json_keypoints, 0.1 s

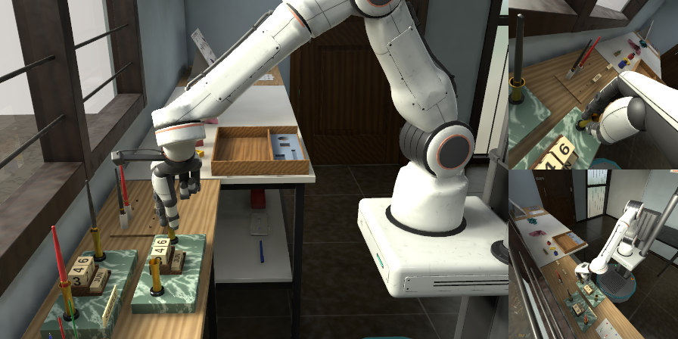R 631 -15 86, -1 0 -100, 26 -97 0, 1, tips 16 54 176, 36 73 178, 13 81 178, -14 59 88, -31 58 79. Base. Camera 458 903 592, -2 -92 -39, -100 2 -1
{"arm": {"points": [631.4, -14.9, 206.3, 627.9, -4.7, 86.3, 633.4, -25.3, 86.3], "thumb": [15.8, 54.2, 176.1], "index": [35.9, 72.7, 178.2], "middle": [12.7, 80.9, 177.6], "ring": [-13.8, 59.2, 87.7], "little": [-30.9, 58.1, 79.4]}, "base": [0.0, 0.0, 0.000]}

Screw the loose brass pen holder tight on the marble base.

{"arm": {"points": [631.4, -14.8, 206.2, 628.2, -5.2, 86.2, 633.4, -24.5, 86.2], "thumb": [24.8, 64.2, 173.1], "index": [32.9, 71.7, 176.2], "middle": [10.3, 71.1, 174.4], "ring": [-14.0, 59.1, 86.9], "little": [-30.5, 58.1, 79.5]}}
